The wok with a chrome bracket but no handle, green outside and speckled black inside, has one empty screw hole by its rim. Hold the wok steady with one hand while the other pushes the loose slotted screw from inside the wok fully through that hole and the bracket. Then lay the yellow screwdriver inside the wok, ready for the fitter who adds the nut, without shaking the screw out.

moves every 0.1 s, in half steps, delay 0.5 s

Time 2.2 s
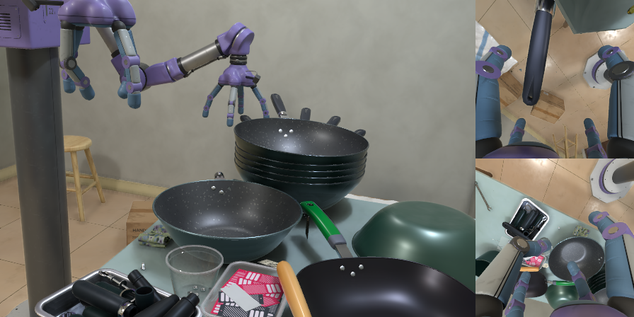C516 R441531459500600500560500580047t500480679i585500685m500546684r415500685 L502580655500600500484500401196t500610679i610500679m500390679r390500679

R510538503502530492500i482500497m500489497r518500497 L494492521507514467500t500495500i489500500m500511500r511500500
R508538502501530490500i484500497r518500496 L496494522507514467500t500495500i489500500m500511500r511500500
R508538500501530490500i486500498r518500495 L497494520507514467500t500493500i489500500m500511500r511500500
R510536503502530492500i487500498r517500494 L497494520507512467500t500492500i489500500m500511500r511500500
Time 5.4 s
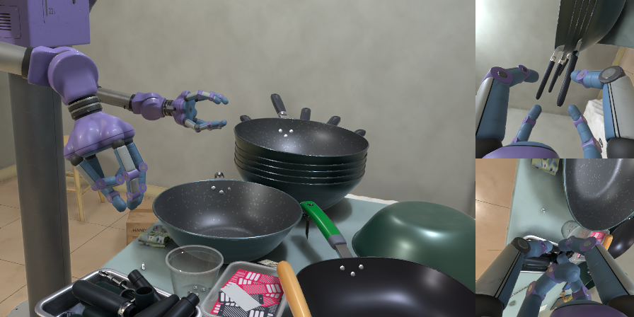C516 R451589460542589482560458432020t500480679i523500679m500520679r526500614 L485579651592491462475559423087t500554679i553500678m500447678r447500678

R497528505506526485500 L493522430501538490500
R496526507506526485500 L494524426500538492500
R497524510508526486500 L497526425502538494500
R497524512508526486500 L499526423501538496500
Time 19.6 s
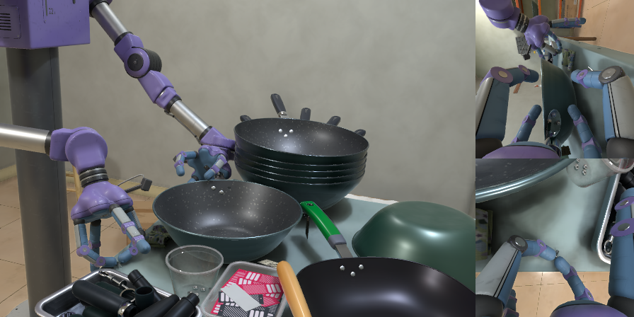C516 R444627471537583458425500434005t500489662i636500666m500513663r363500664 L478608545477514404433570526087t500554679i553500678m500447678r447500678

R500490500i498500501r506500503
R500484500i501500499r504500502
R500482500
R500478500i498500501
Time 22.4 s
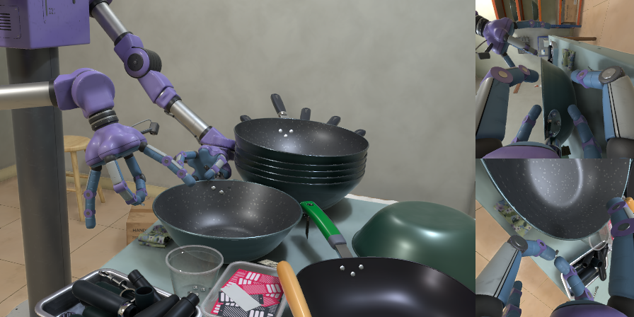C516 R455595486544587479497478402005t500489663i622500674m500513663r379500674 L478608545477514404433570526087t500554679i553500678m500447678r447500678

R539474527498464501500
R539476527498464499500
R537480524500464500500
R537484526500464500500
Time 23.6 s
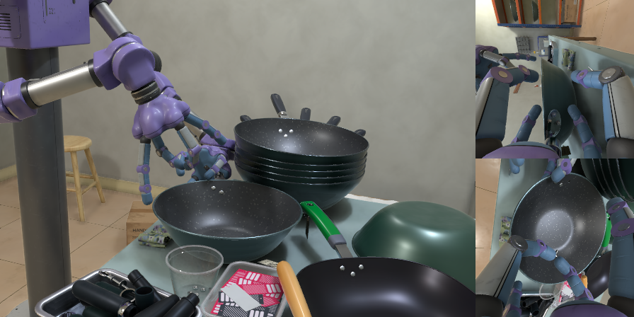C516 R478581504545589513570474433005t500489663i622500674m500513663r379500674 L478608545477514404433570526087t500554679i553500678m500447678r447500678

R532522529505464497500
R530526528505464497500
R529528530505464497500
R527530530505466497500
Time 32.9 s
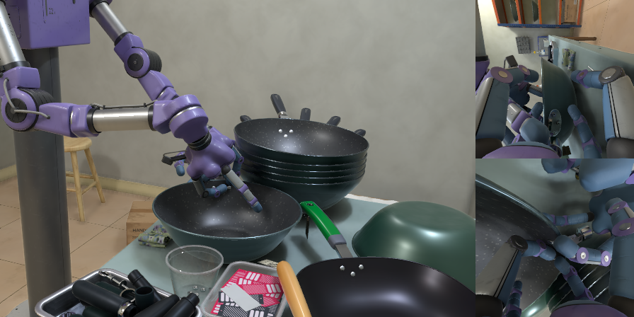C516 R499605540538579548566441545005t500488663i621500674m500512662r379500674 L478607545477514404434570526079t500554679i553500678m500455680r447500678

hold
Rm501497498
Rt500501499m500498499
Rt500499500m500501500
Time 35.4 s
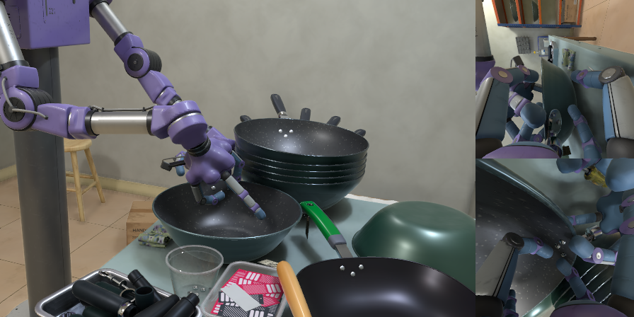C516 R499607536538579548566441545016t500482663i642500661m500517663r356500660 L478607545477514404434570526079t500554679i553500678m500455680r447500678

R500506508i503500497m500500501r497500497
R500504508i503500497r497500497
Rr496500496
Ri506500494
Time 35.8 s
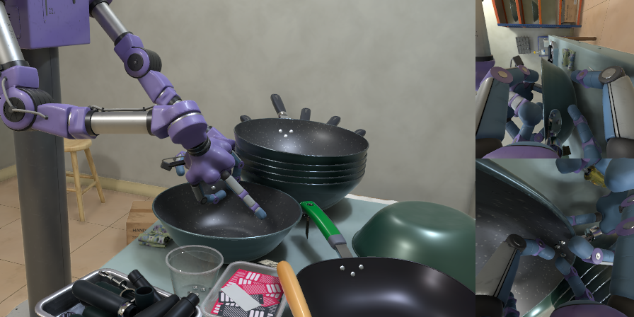C516 R500608536538579548566441545005t500488663i641500662m500513662r356500659 L478607545477514404434570526079t500554679i553500678m500455680r447500678

R499500496m502501502
R500494485
R500484475m502501502
R502476469m501500500
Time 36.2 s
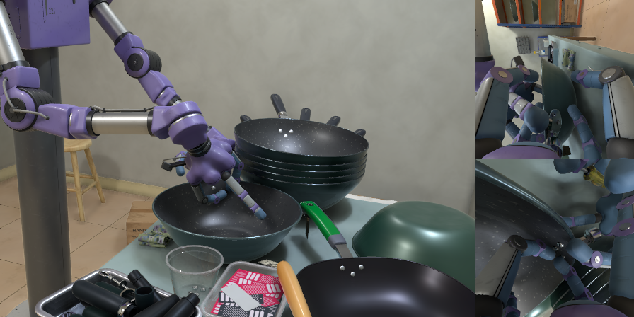C516 R499608538538579548566441545004t500488663i639500664m498511662r357500660 L478607545477514404434570526079t500554679i553500678m500455680r447500678

R501464463m500500499
R500452459
R501436457
R502422459
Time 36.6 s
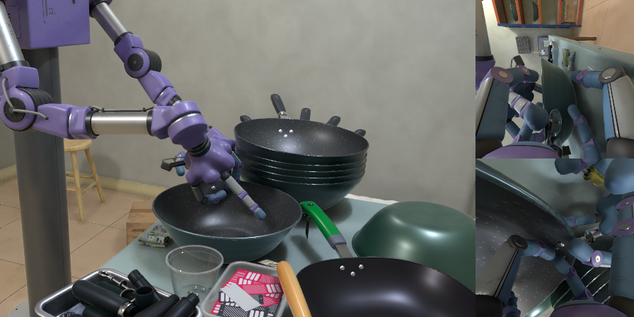C516 R499607536538579548566441545005t500488663i640500663m500512664r357500660 L478607545477514404434570526079t500554679i553500678m500455680r447500678

R501438471
R499474487
hold
hold
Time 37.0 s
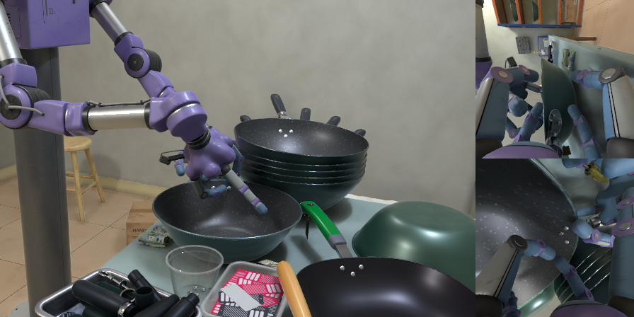C516 R499599528538579548566441545005t500488663i640500663m500512663r357500660 L478607545477514404434570526079t500554679i553500678m500455680r447500678

R500500500t500495503m500494500r494500495
Rt500485506m500507506
Ri496500503m500509507r511500509
Ri494500505m500511508r515500512
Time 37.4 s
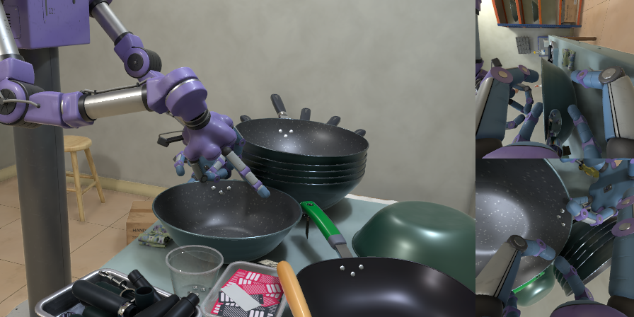C516 R500588523538579548566441545005t500488663i640500663m500512663r357500660 L478607545477514404434570526079t500554679i553500678m500455680r447500678

Ri484500511m500507505r516500512
Ri483500510m500505505r517500511
Ri483500510m500505504r517500510
Ri482500509m500505504r517500509
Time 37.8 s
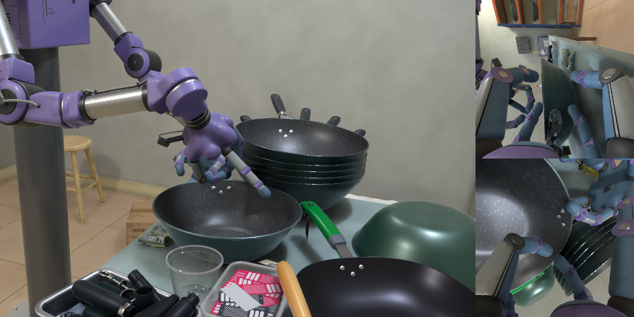C516 R500588523538579548566441545022t500475668i638500664m500516668r355500658 L478607545477514404434570526079t500554679i553500678m500455680r447500678

Rt500500501i482500508m500505504r518500508
Rt500498503i482500507r518500507
Rt500497504i481500506r519500506
Rt500496505i481500505r519500505
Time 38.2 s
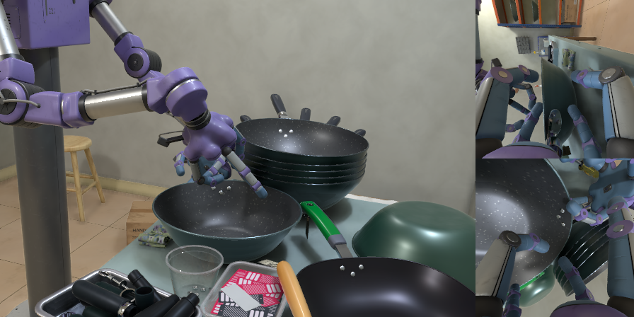C516 R500588523538579548566441545032t500473669i619500677m500525675r377500674 L478607545477514404434570526079t500554679i553500678m500455680r447500678

R499500502t500495504i481500504r519500504 Lt500502500i503500501m500488499r497500501
R498500506t500495504i481500503r519500503 L499498502m500486499
R495498511500502500500t500495503i480500502r519500502 L499496502i502500500m500487499r498500500
R492498516499502502500i480500501r519500501 L498494508496500501500m500496500
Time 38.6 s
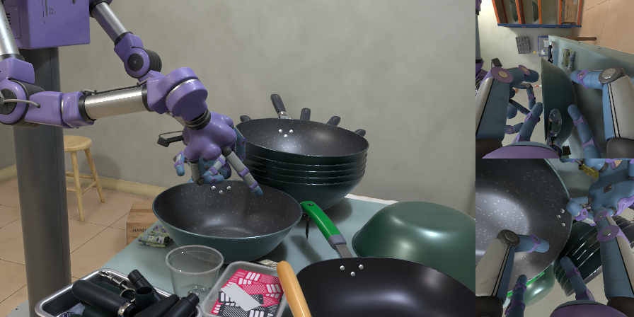C516 R500588523538579548566441545039t500471672i597500686m500529678r400500684 L478607545477514404434570526079t500554679i553500678m500455680r447500678

R489498520t500498501i482500500r519500500 L497494512491498502500m500501500
R487498526501502502500i486500499r516500499 L497494520489496503500
R486496529501502502500i490500499r512500499 L493494527489496503500m500502500
R483496533499502504500i493500498r508500498 L492496537486494505500
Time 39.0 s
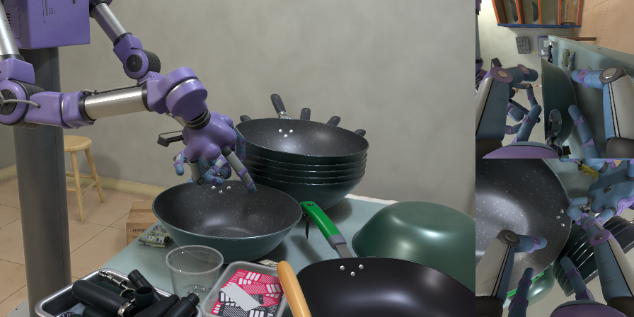C516 R499588524538579548567441545046t500465678i573500691m500529679r423500688 L478607545477514404434570526093t500556679i555500679m500443679r445500679

R480498538499502504500i494500498r506500498 L492494547482490504500
R475496547501502504500i494500498r505500498 L492492564480486505500
R472496553501502504500i494500498r505500498 L490490578478484505500
R467498555500504506500t500502499i494500498r505500497 L493490591478478505500
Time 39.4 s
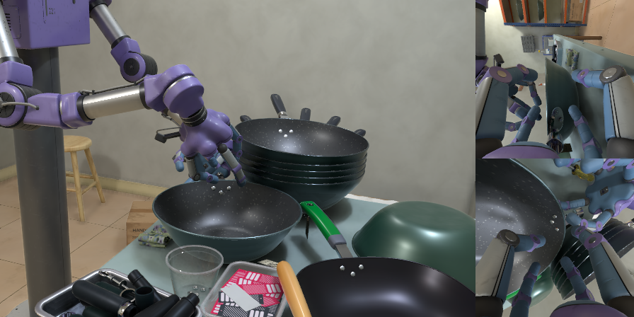C516 R496587530537580547568442544047t500463679i553500690m500529679r445500688 L477605550479506402431570519092t500556679i555500679m500444679r445500679

R466498557500504506500t500503498i494500498r505500497 L493486597478474505500
R466502559500504506500t500502499i494500497r505500497 L496482600481472503500
R464508557500504508500t500499501i495500497r506500497 L499482599483468502500
R465518553501506511500t500498502i495500497r506500497 L501480598485466500500
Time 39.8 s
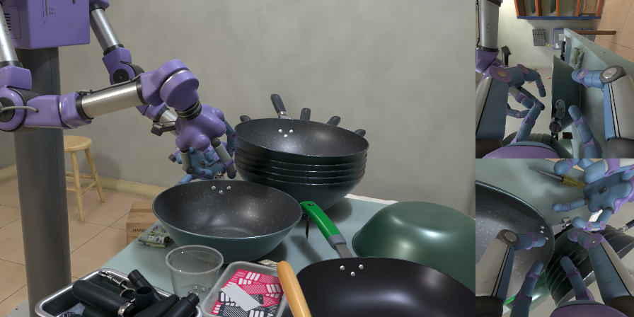C516 R491587539536581547571444543048t500462679i546500688m500529679r452500685 L476603562488494401428570504092t500556679i555500679m500444679r445500679

R466526551503506511500i495500497 L502478594487466501500
R471536548503506511500i495500497 L506476588489464501500
R476542543503504513500i495500497 L504476586491462502500
R481548542503504513500 L505474582493464502500
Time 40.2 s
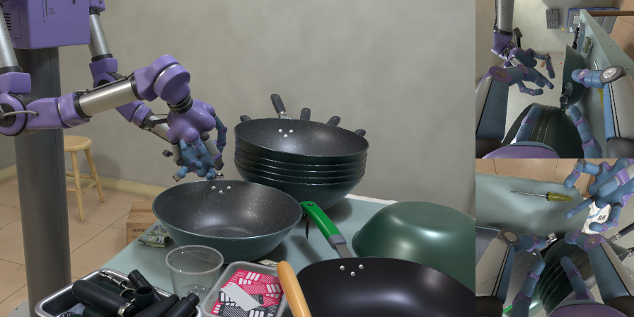C516 R482588552533583545576448540046t500464678i537500684m500529679r460500681 L475599585512480403429567478092t500556679i555500679m500444679r445500679

R487550542503506513500 L506474580496464501500
R494546540501506513500i499500499 L507474576498462501500
R501540535501504511500 L506476574497462503500
R505534530502502509500 L507474574497462505500
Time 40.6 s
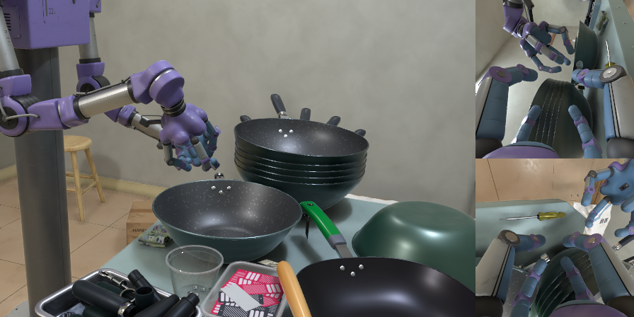C516 R477595561529584546581453535047t500463679i532500680m500529679r462500679 L477594602533476409436565459092t500556679i555500679m500444679r445500679

R506528526500502508500 L508476572498464506500
R508522523500502506500 L507476570500464506500
R508518519501502504500 L508480564502466509500
R506510510 L504488538500478506500
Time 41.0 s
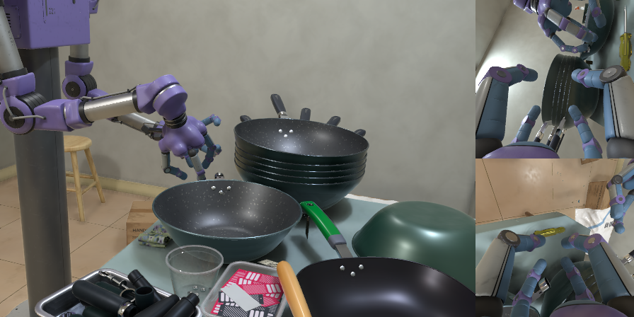C516 R475605570523586546586460532047t500463679i530500679m500529679r463500679 L479588619556475421448563443092t500556679i556500679m500444679r445500679

L502498515
hold
hold
R498518499
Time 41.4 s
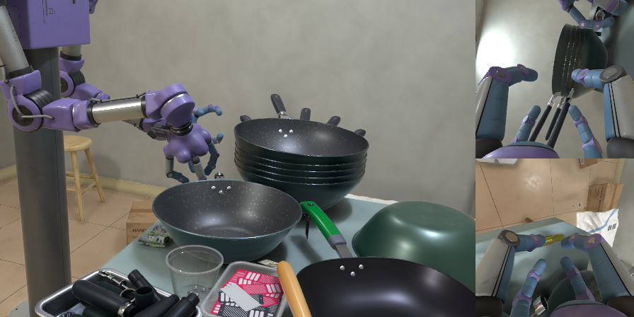C516 R476610575519586547589464530047t500463679i530500679m500529679r463500679 L481583636576480439461561431092t500556679i556500679m500444679r445500679

R498534499
R498538499
R500532500
R500524500
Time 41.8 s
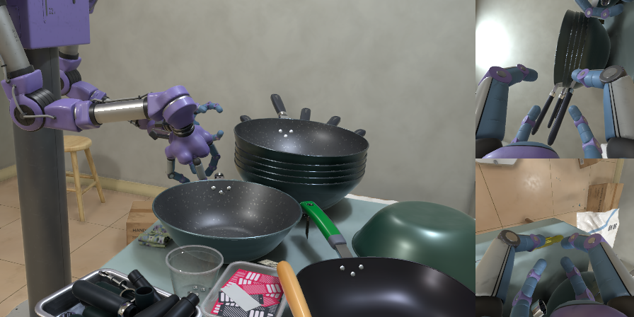C516 R477610575519586547589464530047t500463679i530500679m500529679r463500679 L481583637578479440462561430092t500556679i556500679m500444679r445500679

R500520500
hold
hold
Rt500498500
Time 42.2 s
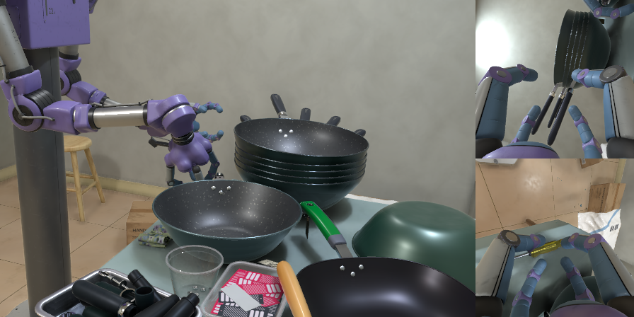C516 R476618575519586547589464530047t500463679i530500679m500529679r463500679 L481583637578479440462561430092t500556679i556500679m500444679r445500679

hold
Ri492500500m500492500r508500501
Rt500510502
Rt500510503i492500500m500492500r508500501
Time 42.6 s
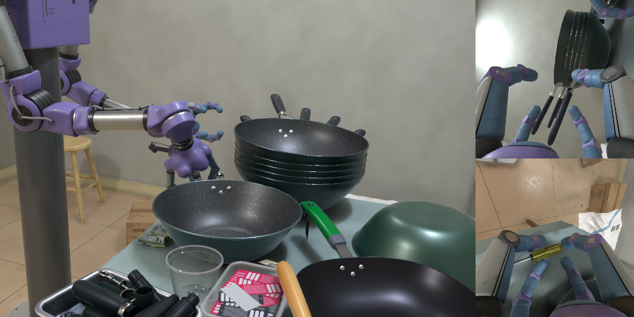C516 R476620575519586547589464530047t500463678i529500679m500529679r463500679 L481583637578479440462561430092t500556679i556500679m500444679r445500679

Ri493500500m500493500r508500500
Rr508500500
R500500500r509500499
Rt500503500r509500499
Rr510499498
Ri498500499r512498496
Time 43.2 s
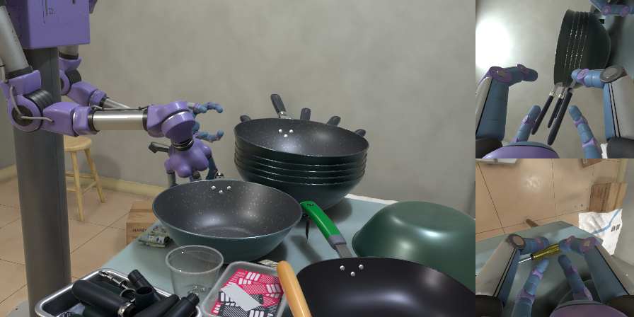C516 R476620575519586547588464530028t500472681i520500679m500520679r472500681 L481583637578479440462561430092t500556679i556500679m500444679r445500679

Rr516496492
Ri497500498r516494492
R500502500i495501498r515493492
hold
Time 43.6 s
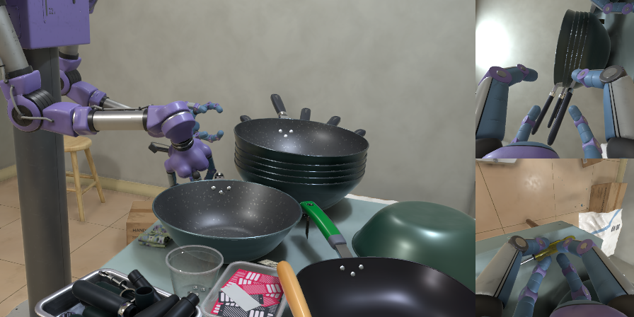C516 R476620575519586547589464530025t500473682i518500679m500518679r478502682 L481583637578479440462561430092t500556679i556500679m500444679r445500679

hold
R500506500i498502499r500497498
R500508500i497502499r500495498
Ri497503498r500494498
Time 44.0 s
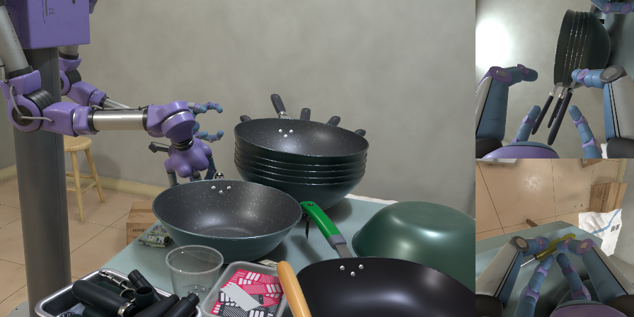C516 R477620575519586547588464530026t500472683i518499679m500518679r482502680 L481583637578479440462561430092t500556679i556500679m500444679r445500679

R500504500i497502499r504492497
R500496500i498500499r507491497
R500486500498500499500i500497501r511491496
R500476500
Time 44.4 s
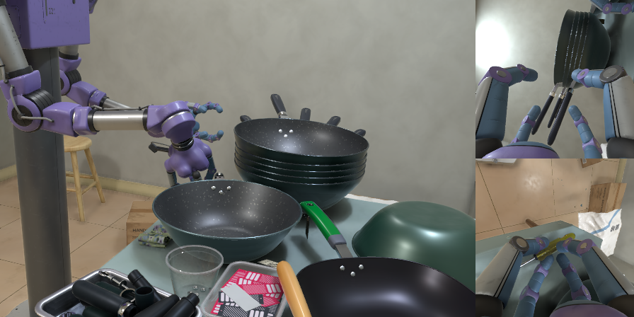C516 R476620575519586547589464530026t500472683i517501679m500518679r480502679 L481583637578479440462561430092t500556679i556500679m500444679r445500679

R502468501
R502462501
R502462501
R500476500
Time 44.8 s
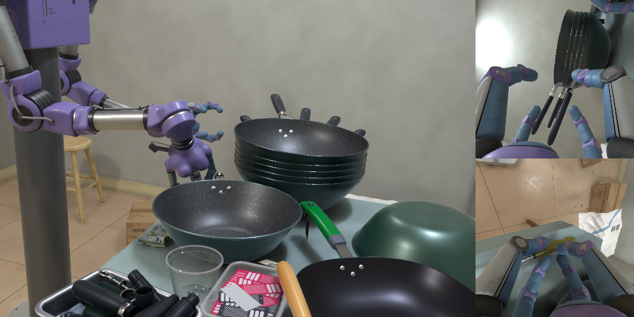C516 R476619575519587546589465530028t500470683i515501678m500518679r480499679 L481583637578479440462561430092t500556679i556500679m500444679r445500679

hold
hold
hold
R494486490502504499500
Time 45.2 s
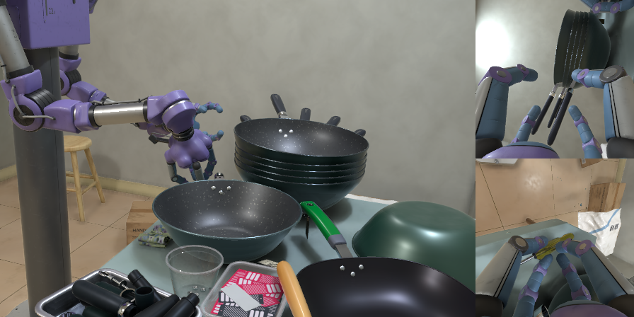C516 R477611575519587546588464530029t500469684i516499679m500518679r482499679 L481583637578479440462561430092t500556679i556500679m500444679r445500679

R487472478503508497500
R486460467505510495500
R490452460505512495500
R497440448506516493500
R506434437506518493500
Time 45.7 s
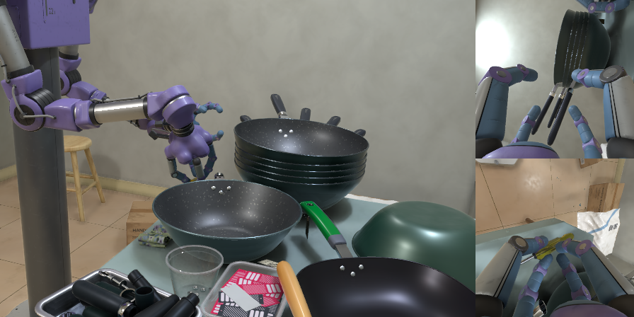C516 R476610575519587546589464530029t500469684i517499679m501518679r482499679 L481583637578479440462561430092t500556679i556500679m500444679r445500679

R516438430504516493500 L500500500500498500500
R526446424504516493500
R535458420503516495500
R540472417503516497500
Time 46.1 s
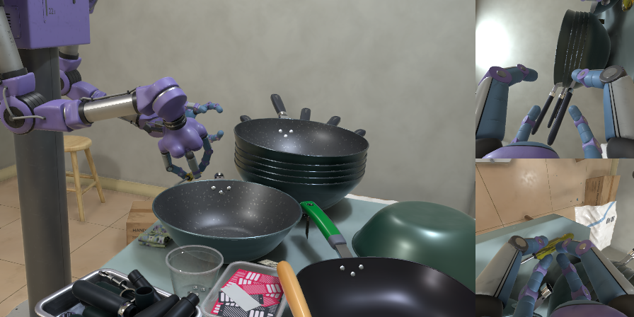C516 R474599566528584547589459519029t500469684i517499679m500518679r482499679 L481583637578479440462561430092t500556679i556500679m500444679r445500679

R545488417501516498500
R545502417501516498500
R546518419500516500500
R544534420501516502500
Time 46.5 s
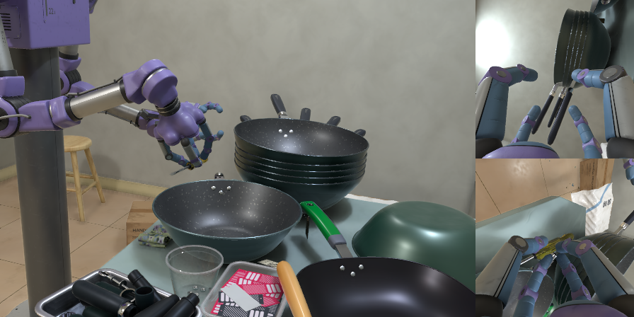C516 R479588552537581545589455508029t500469684i517499679m500517679r482499679 L481583637578479441463561430092t500556679i556500679m500444679r445500679

R540548426501516502500
R537558431499516502500
R531568438499514504500
R527572443498514506500
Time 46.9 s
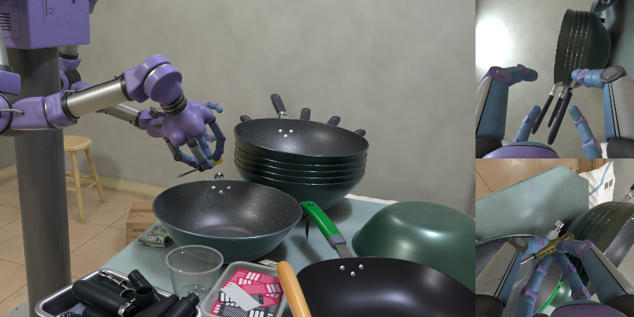C516 R490587532543580541589455496029t500469684i517499679m500517679r482499679 L481583637578479441463561430092t500556679i556500679m500444679r445500679

R524570448499514504500
R520562456499512504500
R515554465497510503500
R511542474497510503500
